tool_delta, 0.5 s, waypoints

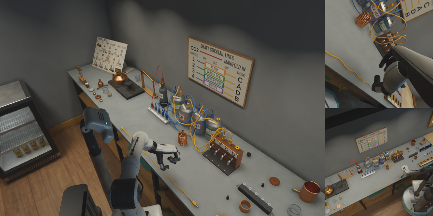R -6 1089 832, 28 89 -35, 79 -1 61, 18, tips 24 39 155, 24 95 157, 9 62 105, -14 57 94, -30 56 84. Base. Camera 2029, -4 61 79, 100 6 0

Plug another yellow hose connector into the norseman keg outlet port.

R501500500500500500501t500500500i500500499m500500500r500500499l500500500 B551395500
